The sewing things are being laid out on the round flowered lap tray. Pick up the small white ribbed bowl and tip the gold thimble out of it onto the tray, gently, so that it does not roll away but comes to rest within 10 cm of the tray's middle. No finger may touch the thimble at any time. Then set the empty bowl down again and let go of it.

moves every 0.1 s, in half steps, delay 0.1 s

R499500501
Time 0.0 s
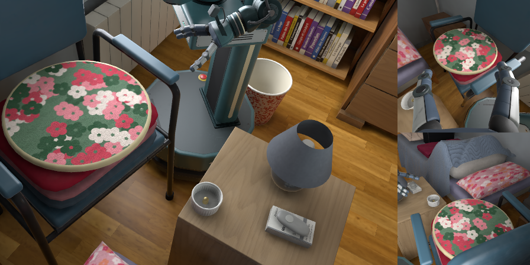C551 R516657438416547473466493594106t500437622i510562623m490562623e532588476

R500500500499502499500
R503500497496504496500
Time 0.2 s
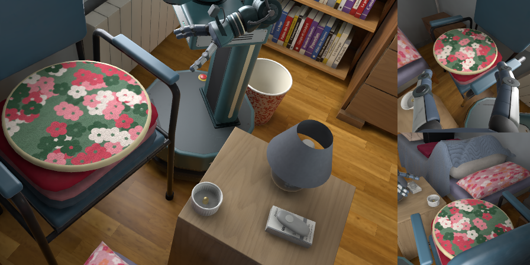C551 R516657438416547473466493594106t500437622i510562623m490562623e532588476

R506500489493508490500
R509502483492514486500
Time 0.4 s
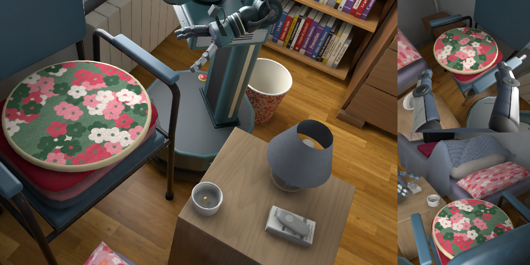C551 R516657436417549475469497595106t500437622i510562623m490562623e531588475

R512506478489518480500
R515508472486520477500
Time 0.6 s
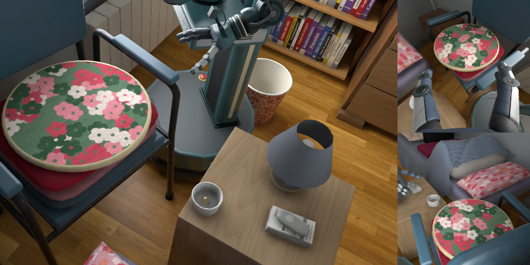C551 R518658434419554478476502597106t500437622i510562623m490562623e531588473

R516510468485522476500
R518512467484524474500
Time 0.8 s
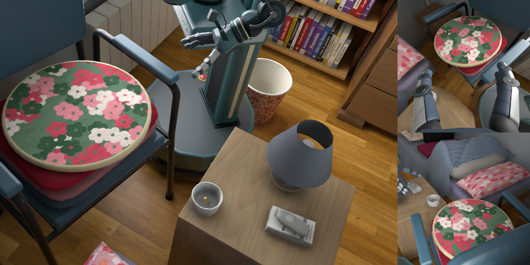C551 R520659430422561482485509598106t500437622i510562623m490562623e531589471

R518514467484524474500
R517518465485522476500
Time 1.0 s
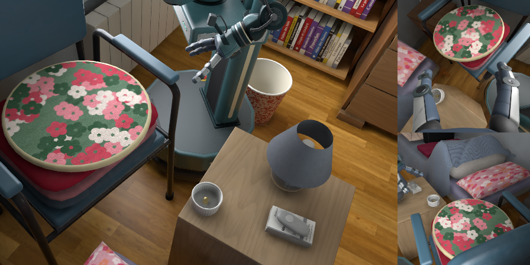C551 R522661426427567486495516599106t500437622i510562623m490562623e530589469

R518522464485522476500
R519526462485522473500
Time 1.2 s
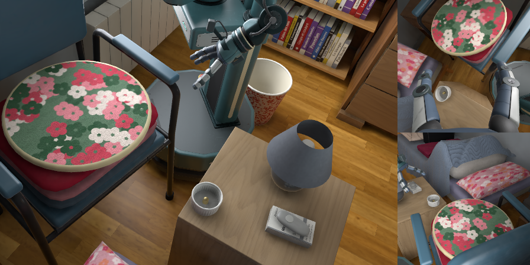C551 R524663422433573488506522597106t500437622i510562623m490562623e530591466

R521530461485522473500
R522536460485522473500
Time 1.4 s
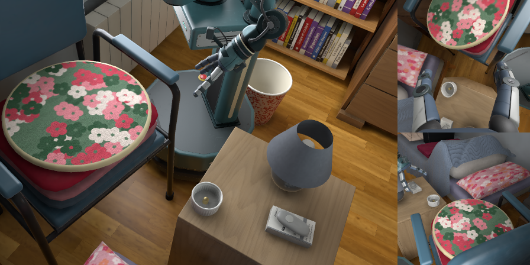C551 R527667418440579490517526595106t500437622i510562623m490562623e530593463

R522540460485522473500
R520544460485522473500
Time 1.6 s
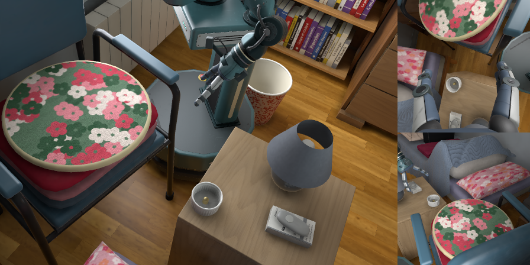C551 R530672413447584490528528592106t500437622i510562623m490562623e530595460

R520548460484522474500
R518550461484522474500
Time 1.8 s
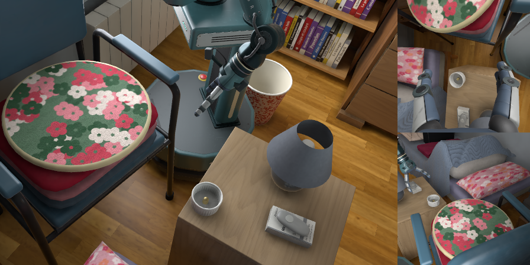C551 R532677408455588490539530587106t500437622i510562623m490562623e530598456

R517552462485520473500
R515552464485520473500
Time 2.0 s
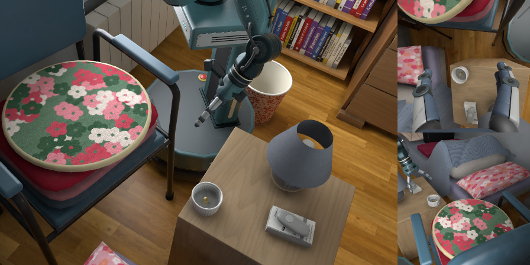C551 R534683404463592488549530582106t500437622i510562623m490562623e530601453

R514552465485522473500
R512552466485522473500
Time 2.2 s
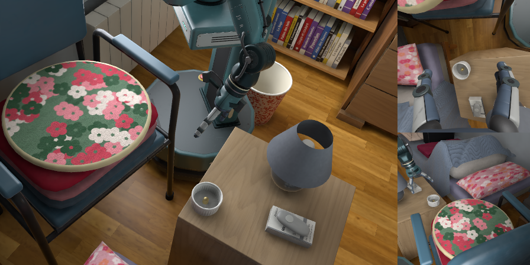C551 R536689399471595486559529576106t500437622i510562623m490562623e529604450

R511550468484520474500
R509546472482520473500
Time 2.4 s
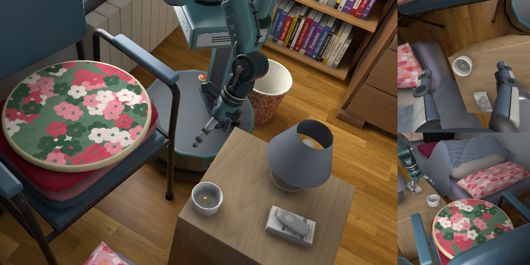C551 R537695396479596482567527569106t500437622i510562623m490562623e528607448

R508544473482522473500
R506542475485522473500
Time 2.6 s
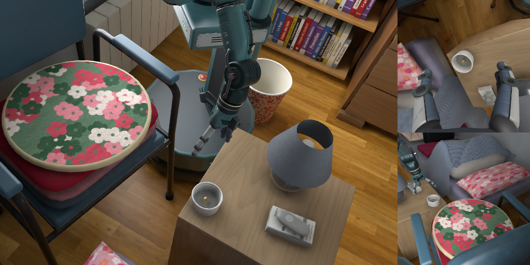C551 R539700392488597478576524561106t500437622i510562623m490562623e526610447

R505542476485522473500
R503540477484522474500
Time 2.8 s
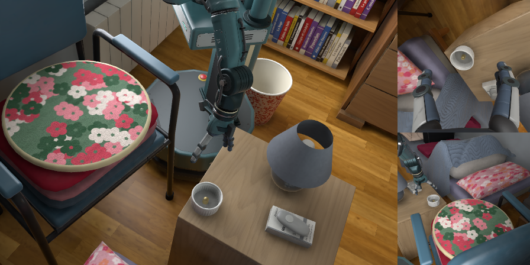C551 R539705389496596473583519553106t500437622i510562623m490562623e525613446

R505538479484522474500e483538497
R503536480484522474500
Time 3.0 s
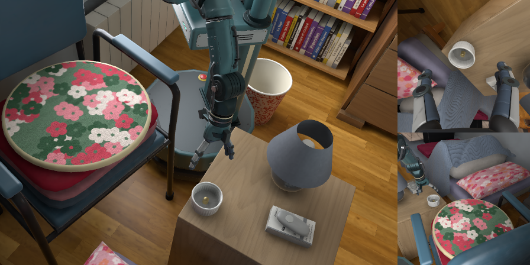C551 R540710386502595468588513545106t500437622i510562623m490562623e523617445

R502532482485520476500
R502528484488518478500
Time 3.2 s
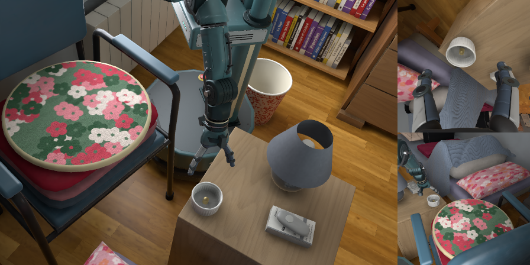C551 R540713385507593463592508539106t500437622i510562623m490562623e522619445

R500520489491514484500
R500512494493508490500
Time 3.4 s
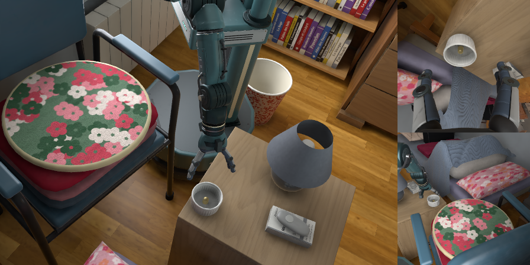C551 R540716382512590458595502531106t500437622i510562623m490562623e520623444

R501506499495504494500
hold
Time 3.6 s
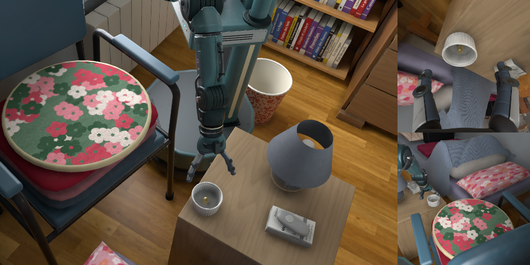C551 R541717382513589456596500529106t500437622i510562623m490562623e520624444

hold
hold
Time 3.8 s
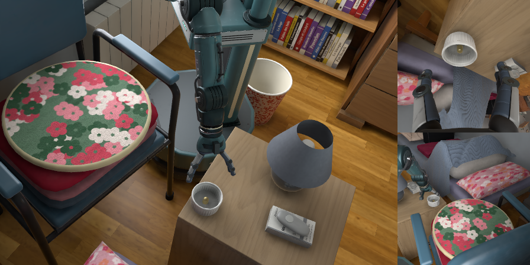C551 R541717382513589456596500530106t500437622i510562623m490562623e520624444

hold
hold
R501496504
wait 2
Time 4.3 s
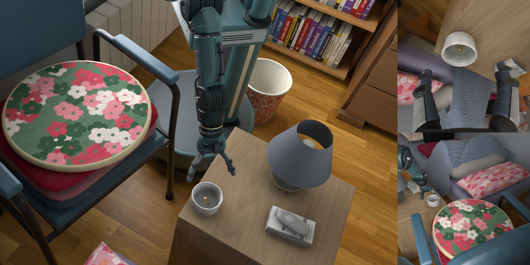C551 R541717382513589456596500530106t500437622i510562623m490562623e520624445

R501500501
R500508497
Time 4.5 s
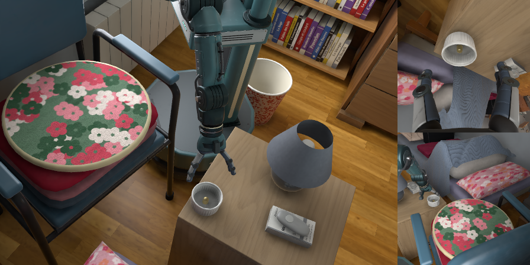C551 R541717382513589456596500530106t500437622i510562623m490562623e520624445

R497518491
R495534483
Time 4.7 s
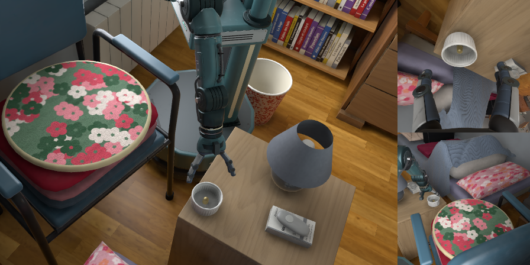C551 R541718381513589456596500530106t500437622i510562623m490562623e520625444

R492548477
R496552479
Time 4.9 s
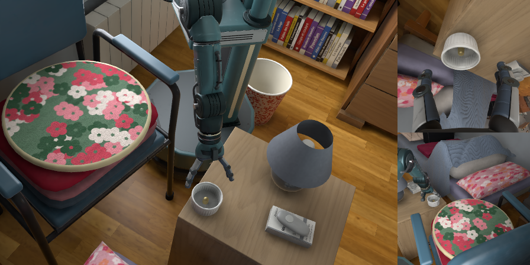C551 R540723379513589456596500530106t500437622i510562623m490562623e520628442

R499550484500500500500
R500542489
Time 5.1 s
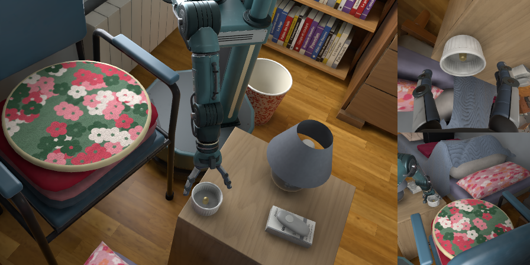C551 R540729377513589456595500530106t500437622i510562623m490562623e521634440

R502534493
R502522496
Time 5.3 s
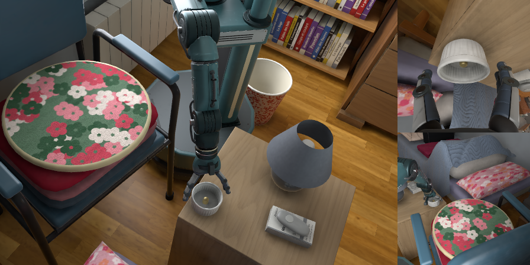C551 R540734375513589457596500530106t500437622i510562623m490562623e521641438

R501512499
hold
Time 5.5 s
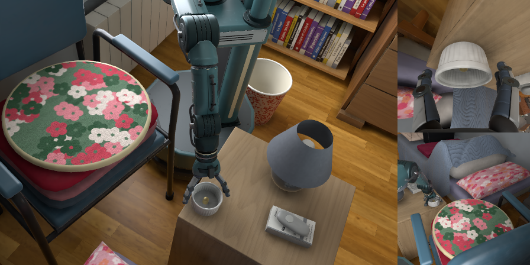C551 R540736375513589456596500530106t500437622i510562623m490562623e521643438

hold
R501498501
hold
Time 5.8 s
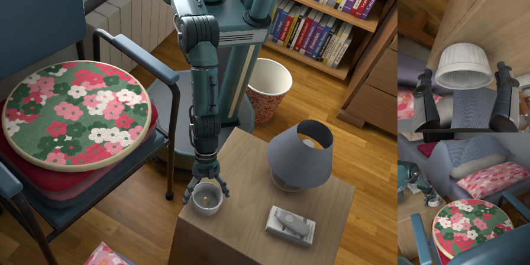C551 R540736375513589456596500530106t500437622i510562623m490562623e521643438

Rt500504500i500496500m500496500
Rt500512500i500488500m500488500
hold
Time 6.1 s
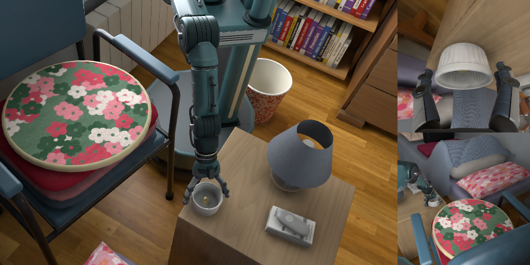C551 R540736375513589456596500530101t500442623i510557624m490557624e522643438

Rt500510499i500490499m500490499
Rt500507499i500490499m500490499
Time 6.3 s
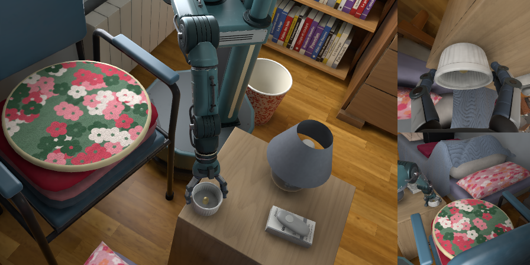C551 R540736375513589456596500530087t500449622i510550623m490550623e522643438

Rt500506500i500496500m500496500
Rt500495500i500499500m500499500
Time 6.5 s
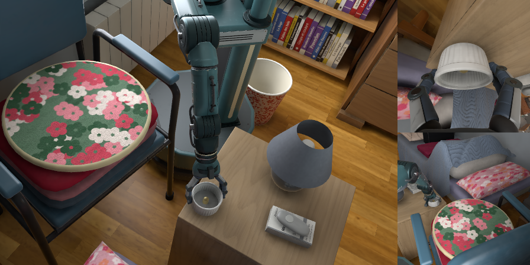C551 R540736375513589456596500530083t500450622i510546623m490548623e522643438

Rt500509502i500491501m500490501
Rt500525501i500479500m500478500
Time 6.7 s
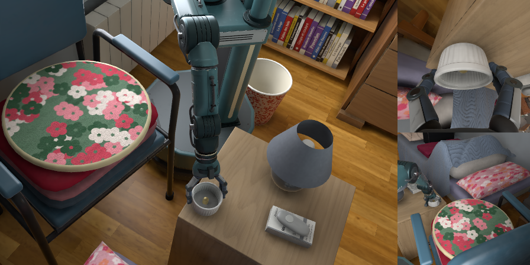C551 R540736375513589456596500530083t500449622i510546623m490547623e522643438

Rt500537498i500471498m500470498
Rt500536497
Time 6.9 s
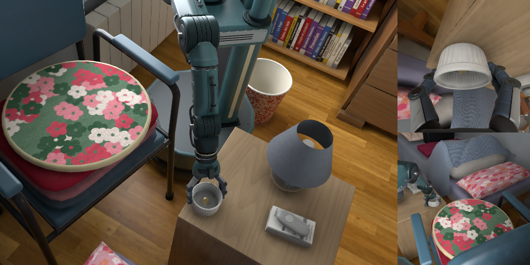C551 R540736375513589456596500530080t500451623i510544623m490546623e522643438

R500492503t500538495i500469496m500468496
R500486503
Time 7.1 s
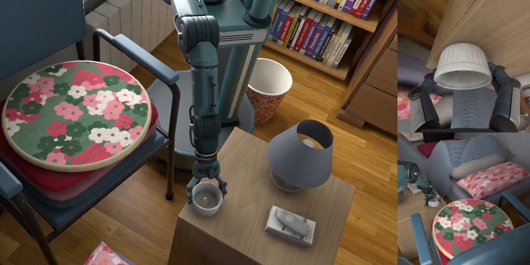C551 R540736375513589456596500530079t500451623i510544623m490546623e521643438

R497474503
R491462505
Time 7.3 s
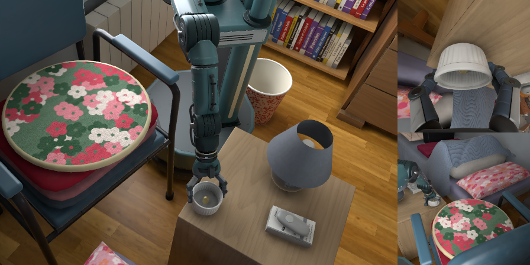C551 R540733375513589456596500530079t500451623i510544623m490546623e521640438

R483444511500502500500
R474432516
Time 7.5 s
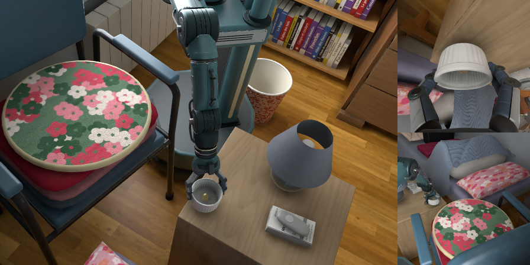C551 R538728376513589456596500529079t500451623i510544623m490546623e520635439

R467424520500504500500
R460418524500504500500
